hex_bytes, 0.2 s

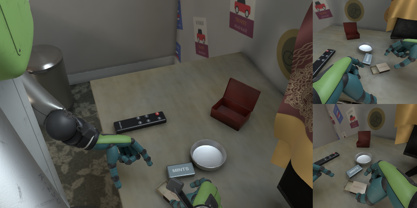R 68 678 402, -43 76 48, 74 -1 67, 36, tips 15 12 124, 15 82 125, 6 43 74, -10 40 66, -22 39 60. L -60 680 466, 41 77 -49, -74 -4 -68, 61, tips 15 5 124, 15 -99 125, 6 -43 74, -10 -40 66, -21 -39 60. Camera 744, 0 68 73, 100 0 0

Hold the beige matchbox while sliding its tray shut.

7FD80680C800800800A028008008008008008008008008008008008008008008007FD7FD80B8008008005C4800800800800800800800800800800800800800800800
